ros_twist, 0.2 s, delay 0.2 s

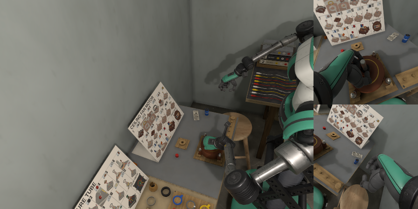R 395 -322 189, -4 17 -98, 99 17 -1, 10, tips 17 29 107, 18 65 108, 6 43 74, -10 40 66, -21 39 60. L 404 12 72, -6 -45 -89, -100 0 6, 14, tips 17 -26 107, 17 -66 108, 6 -45 63, -10 -43 56, -22 -42 51. Base. Camera 238 836 1235, 37 -62 -70, -91 -39 -13

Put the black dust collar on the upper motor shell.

right_twist: {linear: {x: 0.099, y: 0.048, z: -0.082}, angular: {x: 0.09, y: 0.02, z: -0.20}}
right_gripper: {position: 0.017}
right_thumb: {thumb_x: 0.000, thumb_y: -0.005, thumb_z: 0.000}
right_index: {index_x: 0.000, index_y: 0.005, index_z: 0.000}
right_middle: {middle_x: 0.000, middle_y: 0.000, middle_z: 0.000}
right_ring: {ring_x: 0.000, ring_y: 0.000, ring_z: 0.000}
right_little: {little_x: 0.000, little_y: 0.000, little_z: 0.000}
left_twist: {linear: {x: 0.001, y: 0.005, z: 0.003}, angular: {x: 0.00, y: 0.00, z: 0.00}}
left_gripper: {position: 0.015}
left_thumb: {thumb_x: 0.000, thumb_y: 0.020, thumb_z: 0.007}
left_index: {index_x: -0.002, index_y: -0.023, index_z: 0.008}
left_middle: {middle_x: 0.000, middle_y: 0.000, middle_z: 0.000}
left_ring: {ring_x: 0.000, ring_y: 0.000, ring_z: 0.000}
left_little: {little_x: 0.000, little_y: 0.000, little_z: 0.000}
cmd_vel: {linear: {x: 0.000, y: 0.000}, angular: {z: 0.00}}
